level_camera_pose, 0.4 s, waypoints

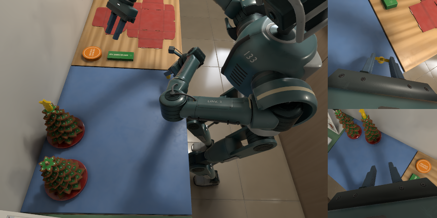R -164 523 680, -42 82 -40, -69 -1 72, 36. L 76 765 727, -46 82 35, 60 -1 80, 39. Base. Camera 829, 5 84 55, 100 -6 0
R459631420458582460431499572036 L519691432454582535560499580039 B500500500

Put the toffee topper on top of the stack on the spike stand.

L498674402450582528549500587031
